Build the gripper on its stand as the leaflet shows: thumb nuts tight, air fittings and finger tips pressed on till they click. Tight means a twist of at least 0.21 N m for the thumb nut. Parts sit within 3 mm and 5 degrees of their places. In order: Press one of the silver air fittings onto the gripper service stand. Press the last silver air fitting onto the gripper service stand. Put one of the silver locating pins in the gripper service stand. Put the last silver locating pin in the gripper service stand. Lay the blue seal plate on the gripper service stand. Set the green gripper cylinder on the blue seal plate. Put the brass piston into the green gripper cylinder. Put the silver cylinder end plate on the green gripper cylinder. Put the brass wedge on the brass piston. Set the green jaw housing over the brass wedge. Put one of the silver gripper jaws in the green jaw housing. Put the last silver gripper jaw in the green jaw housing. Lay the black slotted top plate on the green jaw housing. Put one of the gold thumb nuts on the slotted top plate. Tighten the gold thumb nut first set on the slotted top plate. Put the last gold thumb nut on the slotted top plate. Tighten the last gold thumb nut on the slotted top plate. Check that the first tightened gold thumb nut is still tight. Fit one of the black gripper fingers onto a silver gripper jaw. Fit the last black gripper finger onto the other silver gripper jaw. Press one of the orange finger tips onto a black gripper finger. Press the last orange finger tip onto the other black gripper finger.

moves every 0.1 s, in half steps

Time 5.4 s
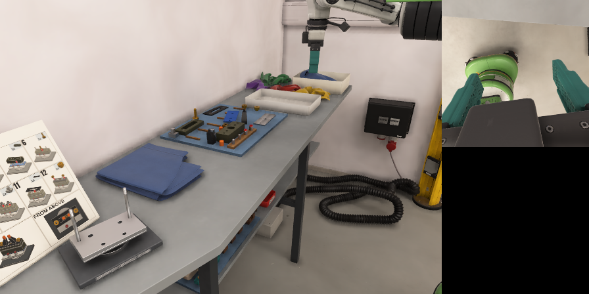C525 R581564540500600500526500597094e664525524

hold
B502501499
B507504495
B513508490
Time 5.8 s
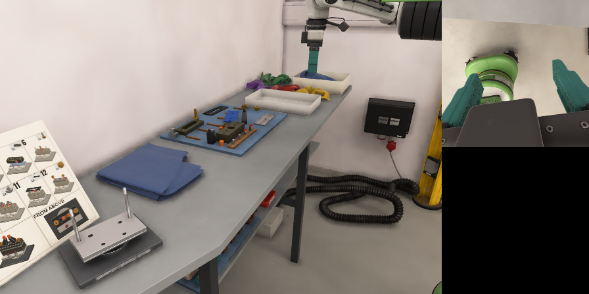C525 R580563541500600500527500596094e663525524

B519511486
B525514483
B531517479
B535520475
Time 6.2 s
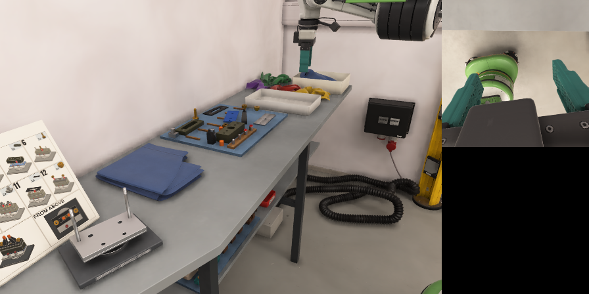C525 R574563544500600500533500594094e656525523

B538521474
B540522473
B540523471
B540522472
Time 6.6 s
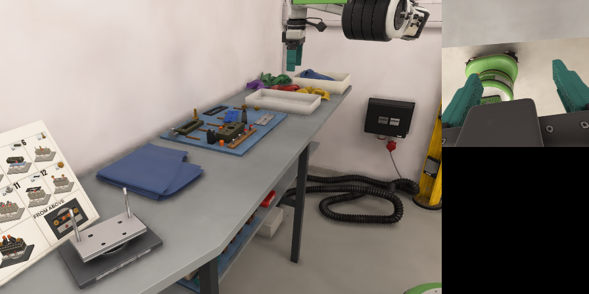C525 R565563549500600500541500591094e645525521

B538521474
B535520475
B532518478
B527515481
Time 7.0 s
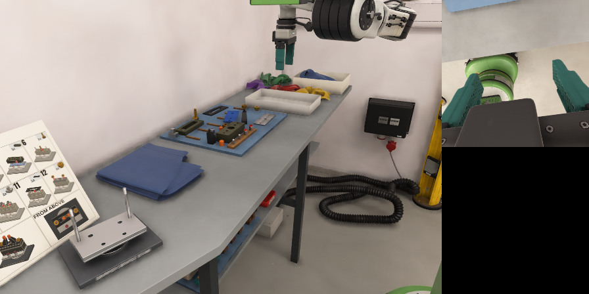C525 R558564555500600500547500588094e635525521

B521512485
B514508490
B508504495
hold
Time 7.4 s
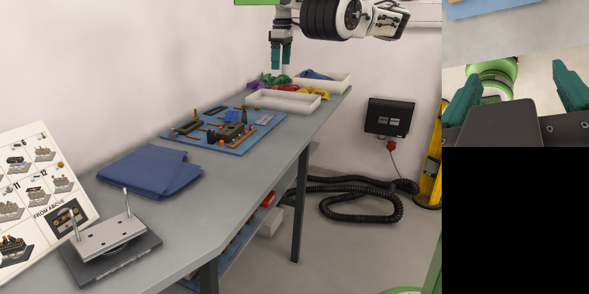C525 R555564557500600500550500587094e631525521

hold
hold
hold
R495510503500498500460e497496503
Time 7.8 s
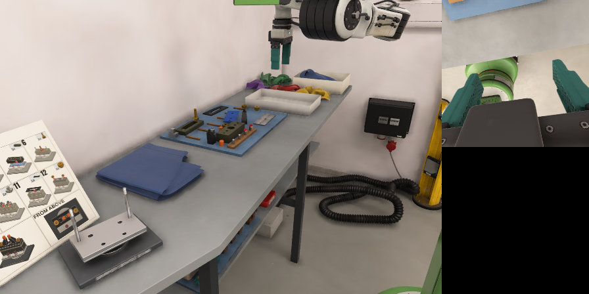C525 R555564557500600500550500587094e631525521

R488522507500498500460e494492507
R477542514500496500460e488492513
R469562523500492500500e478512519
R460578526500490500460e466536524
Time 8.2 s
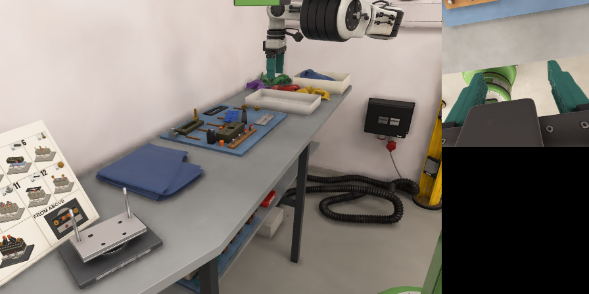C525 R550574561500600499546500589077e628525524

R455586529502490501460e460546524
R452592530502490501460
R454592531502490501467
R454590531502490501500
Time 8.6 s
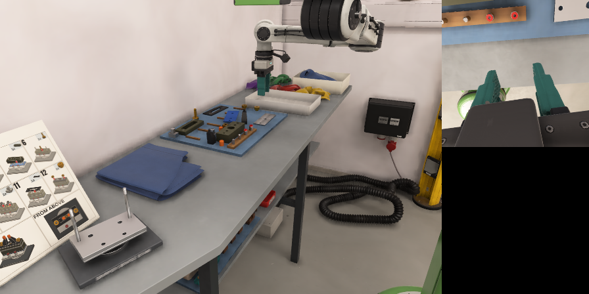C525 R540594567500600500539500592041e619535529

R454588531500490500500
R457582529500490500500
R462572525502492501500e454548508
R472552517501494502500
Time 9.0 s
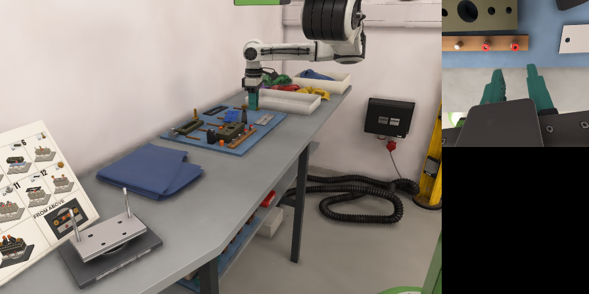C525 R532610573500600499533500594031e608545532

R483532510501496502500
R492514506502498501500
hold
R500500500
hold
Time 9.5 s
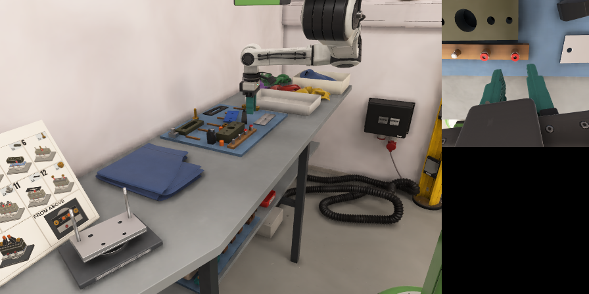C525 R530613574500600500531500595031e605548533

hold
R500510500
R500524500
R501544498
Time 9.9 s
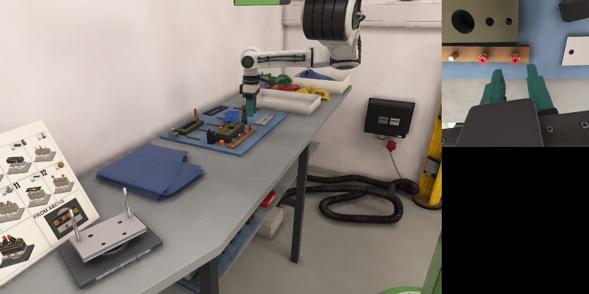C525 R530617574500600500531500595031e605549532

R501560498
R501566498
R500556500e490522493
R500540500
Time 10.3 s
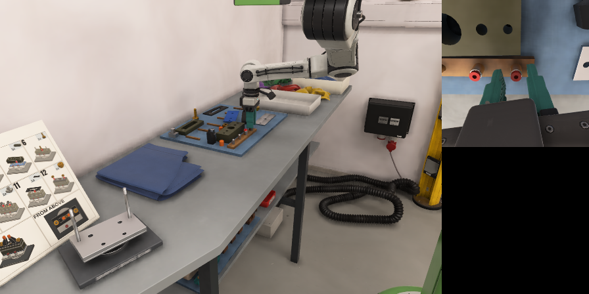C525 R530630574500600500532500595031e603555530

R500524500
R501512498
R500502500
hold
R500498500500500500469
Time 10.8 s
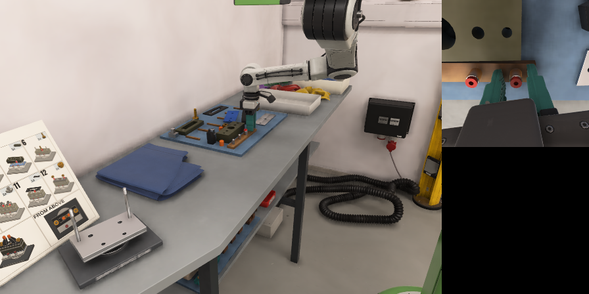C525 R530632574500600500531500595031e602556530

hold
hold
hold
hold
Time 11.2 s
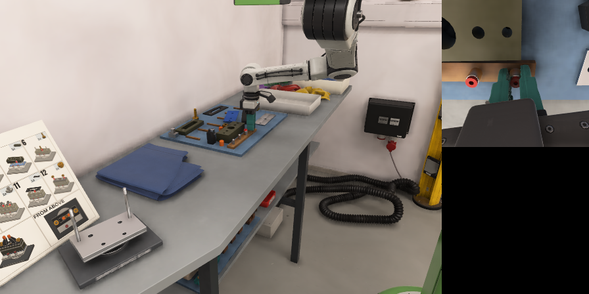C525 R530632574500600500531500595015e602556530

hold
R500498500
R500490500
R500476500
R500460500
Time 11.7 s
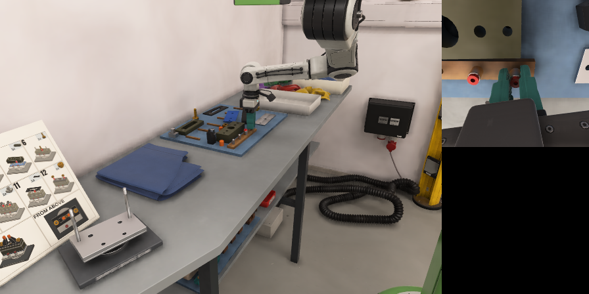C525 R530630574500600500531500595015e602555530

R500446500
R500434500
R502430501e513462512
R502444501
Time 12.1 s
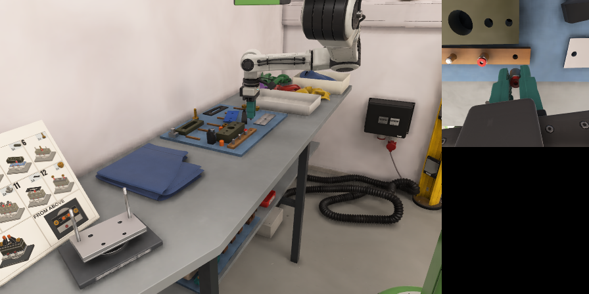C525 R530617574500600500531500595015e605550532

R500464500
R499484498
R500494500
hold
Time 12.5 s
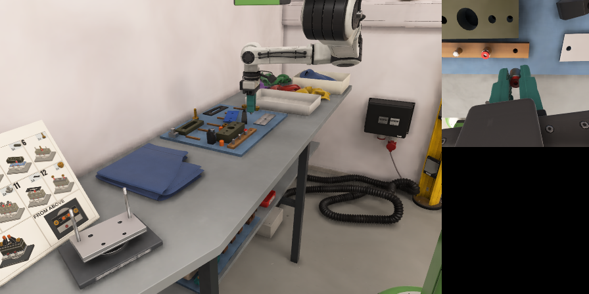C525 R530612574500600500531500595015e605547533

hold
R496492493
R491482481500498500500
R477476454500492500500
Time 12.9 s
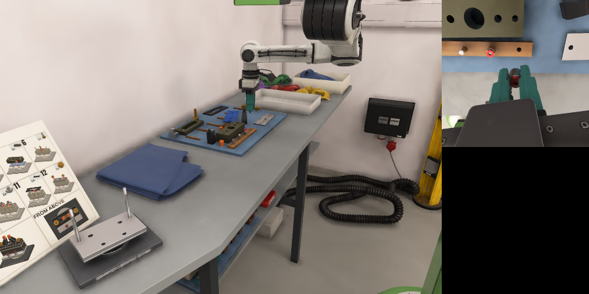C525 R529609571500600500530500595015e606547533

R465478430500488500500
R454482411500486500500e491502504
R450486403498484499500e481504507
R449488401498482499500e473508509
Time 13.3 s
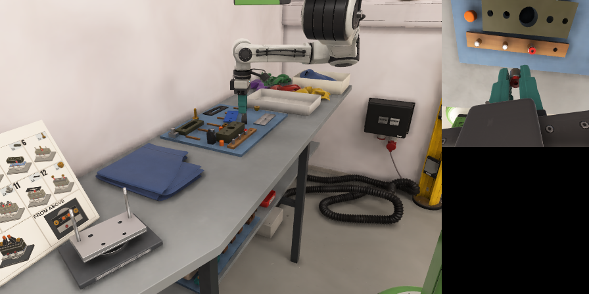C525 R519606552500600500519500598015e604547534

R447488398500482500500e466510511
R447488398500484500500e457510513
R447488398498484499500e448512515
R449488399498484499500e440514515
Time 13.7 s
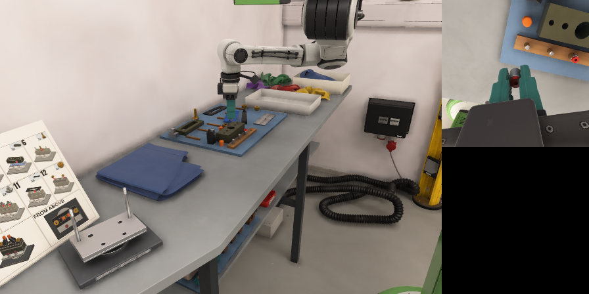C525 R507603531500600500507500600015e595549536

R449488399500484500500e432514514
R447488398500484500500e423508516
R447490398500482500500e414480526
R449490401498482499500e407478522
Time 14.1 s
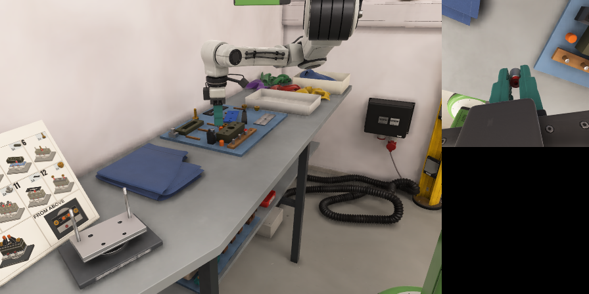C525 R496601509501600501495499600015e578549540

R449488401498484501500e401498506
R447488398499484502500e395504498
R447488398500484500500e382476500
R449488401500484500500e377472493
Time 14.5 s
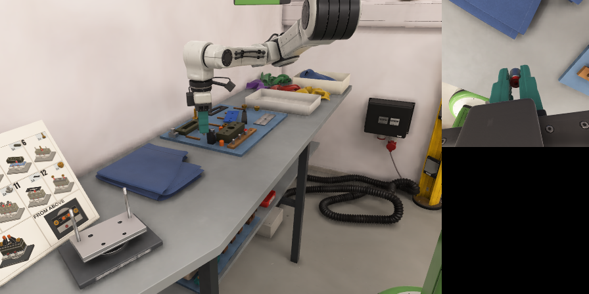C525 R485599487501600501483499598015e554547541

R449488401498484499500e382488478
R447488398498482501500
R447488398499482502500
R449488399500484500500
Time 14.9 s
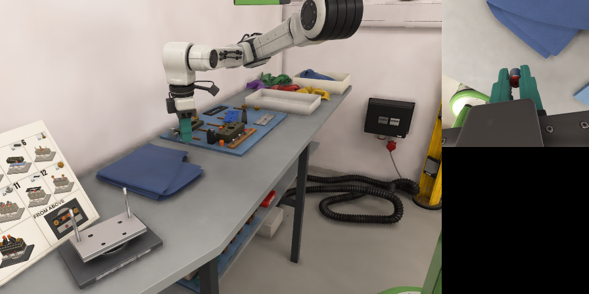C525 R474596466500600500470500595015e529546535

R449488399500484500500
R449488399500484500500e399490437
R447488400499484502500e405486430
R447490400499482502500e413490424
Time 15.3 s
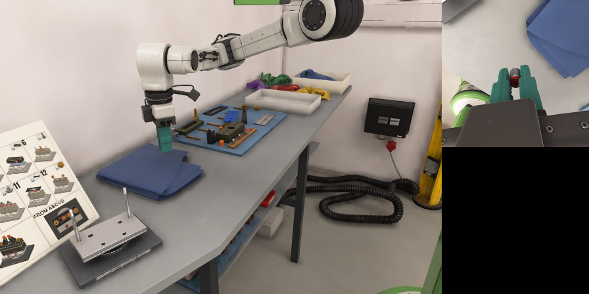C525 R462594444500600501459500591015e507544520

R449492399498482499500e419490417
R449492399498484499500e426488415
R449494399499484502500e431484410
R449496399499484502500
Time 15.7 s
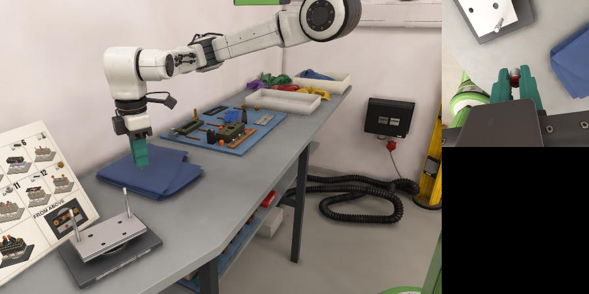C525 R451593422501600501448500585015e490542502

R447496400499484502500
R447498400499482502500
R447502400499482502500e458480397
R451514406499484502500
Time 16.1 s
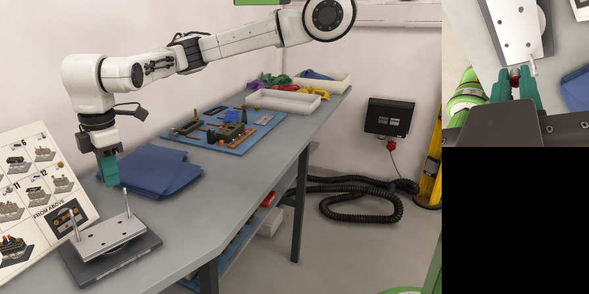C525 R440593401501600501438500578015e479538480

R456528417499486502500
R473548449
R487564478
R495576496
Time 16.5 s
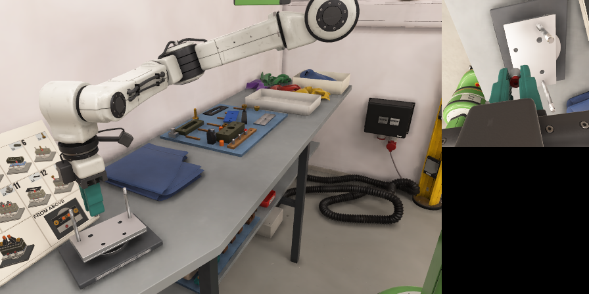C525 R435604391500600501434500575015e477541466

R498576501500498500500
R499560502
R500540500
R502518501
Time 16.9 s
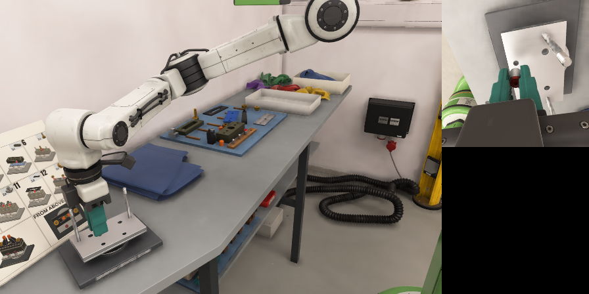C525 R435616391501600501433500574015e480548464

R502506501
hold
hold
R501506502
R501514502
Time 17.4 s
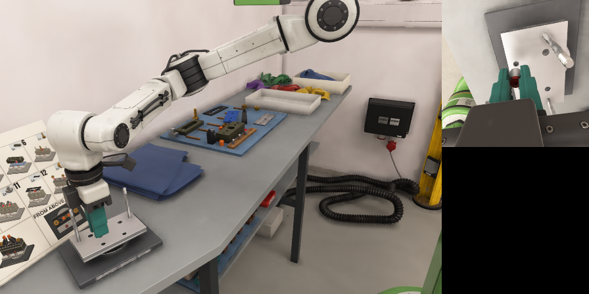C525 R435616391500600501433500575015e480549464

R501516502500502500500
R501514502
R501514502
R499512502
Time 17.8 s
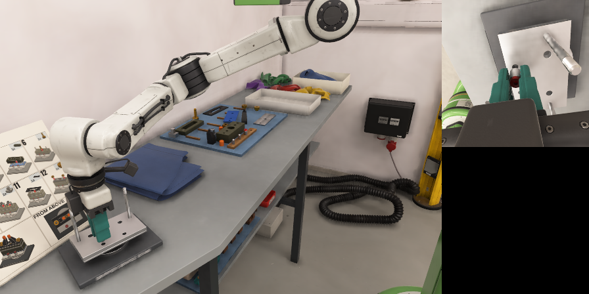C525 R435620392500600501434500575015e481551464

R500510500
R501512498
R500514500
R500512500
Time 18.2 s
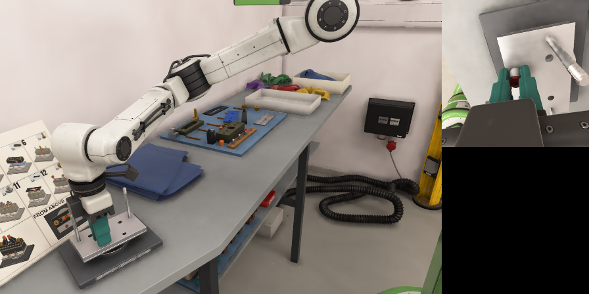C525 R435623392501600501434500575015e481552463

R500512500
R500512500
R500512500
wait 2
R499508502
R499504502
R500500500
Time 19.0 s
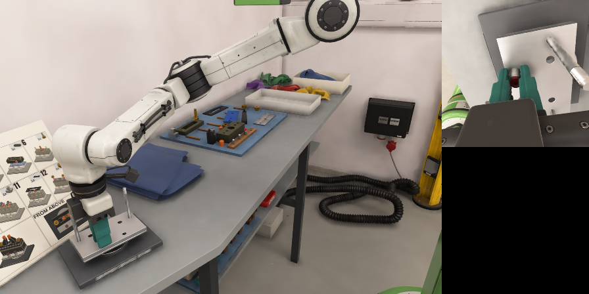C525 R435623392500600501434500575015e481553463

R500496500
hold
hold
R500498500
R500500500500500500514
R500500500500500500510
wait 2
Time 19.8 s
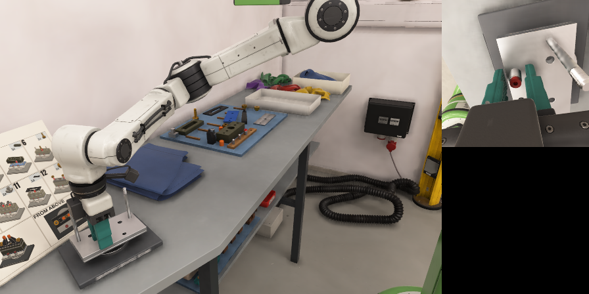C525 R435623392500600501434500575025e481553463

R502498501
R502486501
R500468500
R500440500e489470511
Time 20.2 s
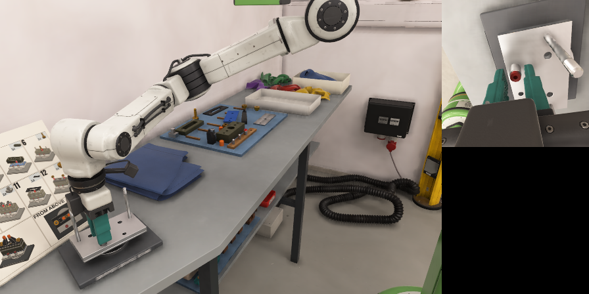C525 R435619392500600501434500575025e481551464

R500418500e486458515
R499408502e486456515
R504410507e488460520
R518430534500504500500e497474543
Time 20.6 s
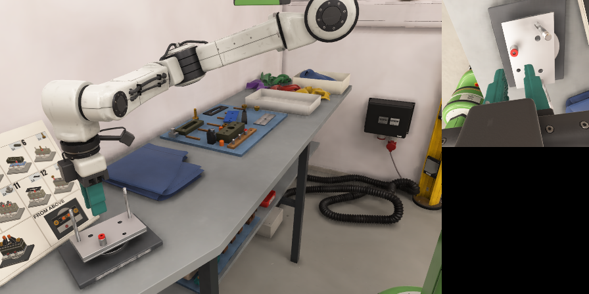C525 R436600393500600500434500575025e478543467

R531452560500508500506e509490571
R545476585501512498500e524506592
R550492597501514498500e536516601
R552502604501514498500e546522604
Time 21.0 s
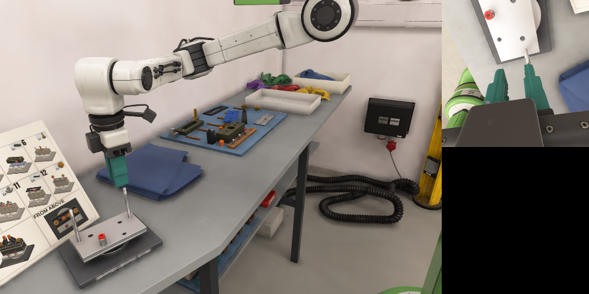C525 R445595411500600500441500581026e483543485

R554506604501514498500e553522600
R555508602500514500500e560520598
R555510602500514500500e568518593
R552510604501514498500e568498593
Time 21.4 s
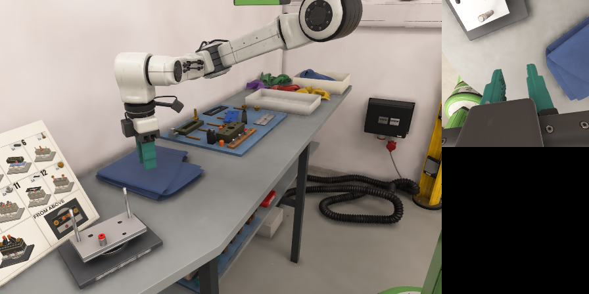C525 R456597433499600500450500586031e495547506

R554508604501514498500e569476594
R555510602501512498500e577482588
R555512602501512498500e588498578
R553512602500514500500e597504570
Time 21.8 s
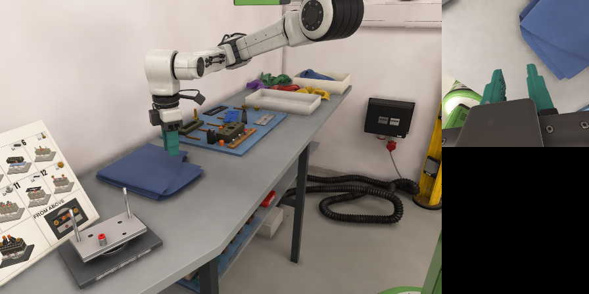C525 R468599455500600500458500591031e513545525

R553510602500514500500e603502564
R553510602501514498500e605498556
R553512602501514498500e610494551
R553512602500514500500
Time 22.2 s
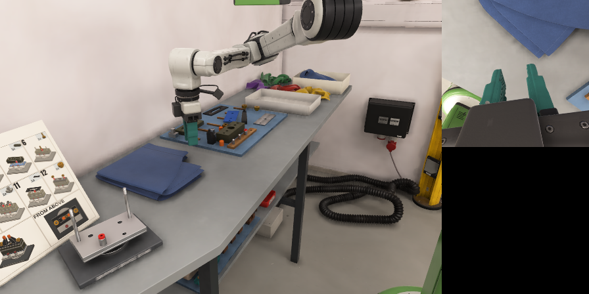C525 R479602477500600500468500595031e536544538

R551510601502512501500
R551510601502512501500
R553510602501514498500
R553510602500514500500e609480511
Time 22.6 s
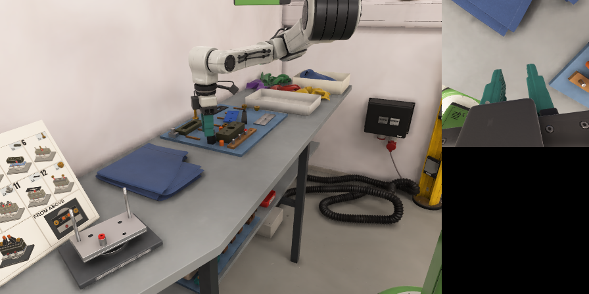C525 R490604499500600500477500597031e561543544

R553512600500514500500e605482504
R553510602500514500500e600498492
R553510602501514498500
R551510601500512500500
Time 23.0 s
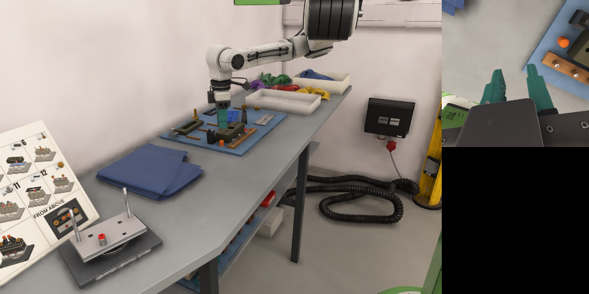C525 R502606520500600500487500599031e582541543

R551510601502512501500
R553510602502514501500
R553512602500514500500
R553512602500514500500
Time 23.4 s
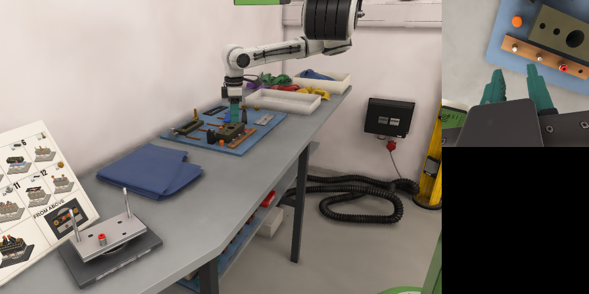C525 R513609542500600499497501600031e597538539

R551512599500514500500e536486489
R547518592500512500500e527486493
R540524580502510501500
R527528551
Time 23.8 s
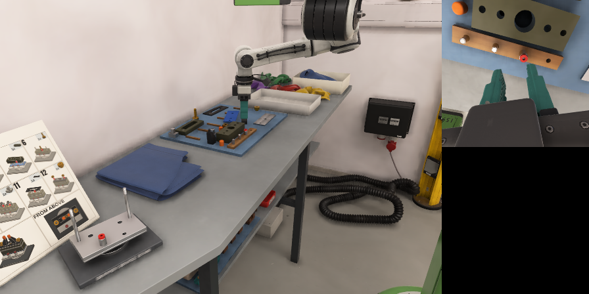C525 R523613561500600500505500600031e603536537

R513524527501504498500
R504514509
R501504502
R501500498502500501500
